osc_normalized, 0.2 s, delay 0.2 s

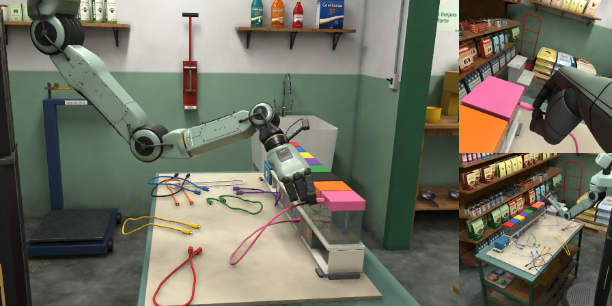R 638 -506 195, 35 -18 -92, -31 -95 7, 0, tips 19 48 130, 25 65 132, 8 54 76, -14 52 67. Base. Camera 31 -1440 595, 37 90 -24, 93 -37 2

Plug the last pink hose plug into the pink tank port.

[-0.050, 0.014, -0.005, 0.000, 0.000, 0.000, 1.00, 0.000, 0.000, 0.000, 0.000, 0.000, 0.000, 0.000, 0.000, 0.000, 0.000, 0.000, 0.000, 0.000, 0.000, 0.000]
